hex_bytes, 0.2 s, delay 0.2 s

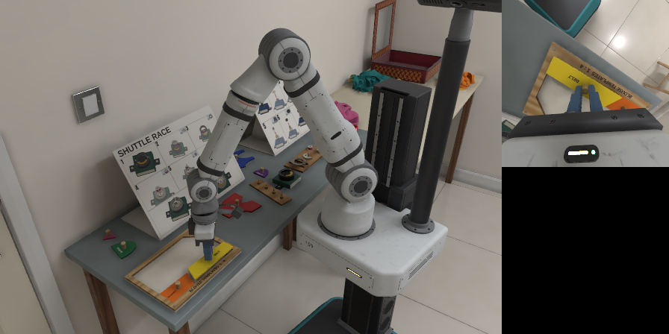R -141 798 876, -1 100 -1, 1 -1 -100, 13. Base. Camera 844, -2 51 86, 100 3 0

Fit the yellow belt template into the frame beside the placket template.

7E67F782E81A80C7E3EE3800800800
